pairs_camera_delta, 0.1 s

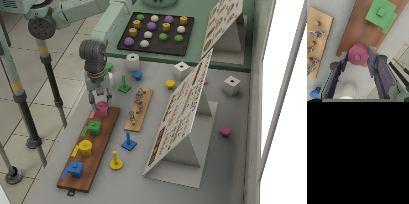R -195 5 1449, 3 71 70, -98 17 -14, 43. Base. Camera 1081, -2 -72 -69

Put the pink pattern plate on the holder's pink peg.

position x=+1 y=+6 z=+4 rotation rx=+0.2 ry=+0.1 rz=+0.0 grip=-6
